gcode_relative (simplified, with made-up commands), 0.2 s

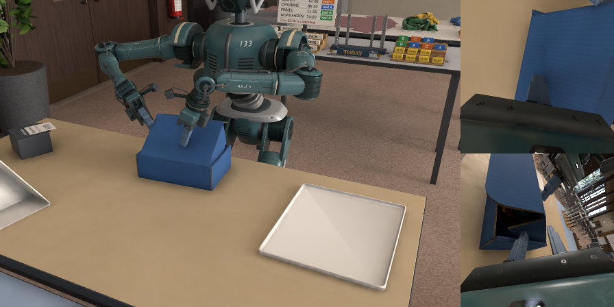R 460 -132 132, 51 79 -33, 51 4 86, 39. L 519 20 131, 5 -35 -94, -100 -8 -2, 0. Base. Camera 1597 649 709, -82 -36 -45, -40 92 -1

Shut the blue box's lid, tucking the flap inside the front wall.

T1 G91 G1 X1.4 Y-22.6 Z4.4 A0.0 B0.0 C0.0 S38.8
T2 G91 G1 X-1.0 Y0.0 Z-1.5 A0.0 B0.0 C0.0 S0.1
